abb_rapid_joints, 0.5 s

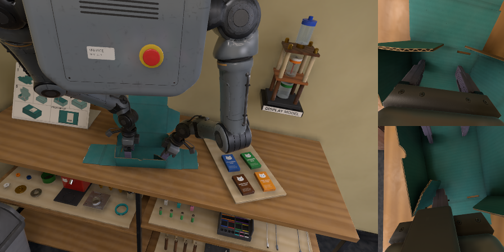R joints -10 12 -12 77 -50 -42 -28, 296 -111 29, 4 45 -89, 100 -8 0, 0. L joints 33 9 -82 57 -49 -41 23, 349 40 15, 0 0 -100, 100 -8 0, 76. Torso joints 681. Base. Camera -571 -55 836, 81 -15 -57, -12 -99 10
T_ROB_R: MoveAbsJ [-9.5,11.6,-12.0,77.1,-50.2,-42.4,-28.5], vmax, fine, tool0;
T_ROB_R: g_MoveTo 0.0;
T_ROB_L: MoveAbsJ [33.5,9.4,-82.4,57.3,-48.7,-41.2,23.2], vmax, fine, tool0;
T_ROB_L: g_MoveTo 75.5;
Set_torso [681.4];
Set_base [0.0,0.0,0.0];

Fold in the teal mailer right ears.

T_ROB_R: MoveAbsJ [-10.4,11.0,-13.6,77.6,-47.7,-42.6,-29.2], vmax, fine, tool0;
T_ROB_L: MoveAbsJ [33.2,8.6,-83.2,55.1,-46.7,-39.9,21.7], vmax, fine, tool0;
Set_torso [680.4];
Set_base [-0.2,-0.1,0.0];
